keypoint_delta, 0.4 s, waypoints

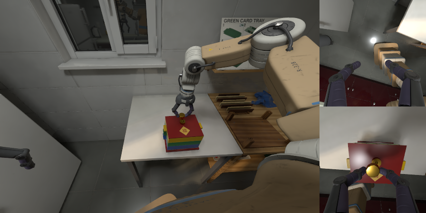R 123 458 419, -1 100 0, 100 1 9, 27, tips 0 -22 146, 0 22 146. L -379 314 93, 0 100 0, 90 0 44, 59, tips 0 38 146, 0 -38 146. Base. Head -26 43. Camera 1480, 0 68 73, 100 0 0

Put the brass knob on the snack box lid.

R513504502516500493483500505t500515495i500478492 L500500500504500502496500498t500500500i500500500 B500500500
